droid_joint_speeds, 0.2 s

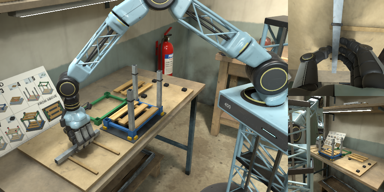R joints 31 51 13 87 -14 43 -135, 757 -287 53, 0 1 -100, -53 85 1, 18, tips 0 -23 176, 30 18 178, 0 18 178, -30 17 178. Torso joints 564. Base. Camera 831 584 718, -36 -81 -47, -91 41 -2

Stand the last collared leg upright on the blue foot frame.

[0.00, 0.00, 0.00, 0.00, 0.00, 0.00, 0.00, 1.00, 0.000, 0.083, -0.041, 0.000, -0.044, -0.016, 0.000, -0.046, -0.017, 0.000, -0.049, -0.021, 0.000, 0.000, 0.000, 0.00]
